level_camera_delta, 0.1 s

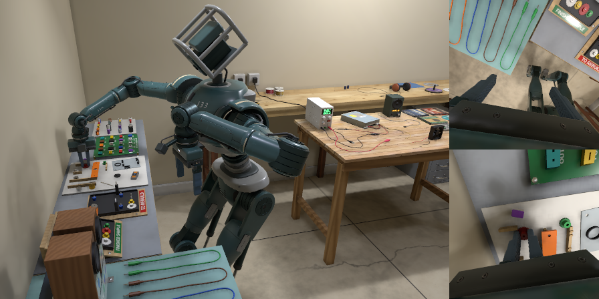R -628 730 1447, 0 100 0, 94 0 33, 16. L -105 523 923, 0 100 0, -49 0 87, 110. Base. Camera 755, 0 41 91, 100 0 0

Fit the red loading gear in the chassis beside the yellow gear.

R500500500500500500492 L500500500 B500500500
